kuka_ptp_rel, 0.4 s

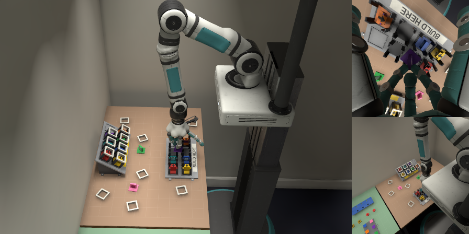R joints -7 52 138 -3 -10 -58, 326 35 956, -1 1 -100, 38 93 1, 82, tips 0 -119 127, 111 -36 129, 5 7 147, 12 -17 93, -11 -4 148. Torso joints 961. Base. Camera 361 1299 2219, -1 -76 -65, -100 0 3

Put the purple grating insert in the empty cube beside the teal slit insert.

PTP_REL {A1 7.69, A2 1.16, A3 -2.78, A4 1.23, A5 1.27, A6 -20.30}
GRIP(79.0)
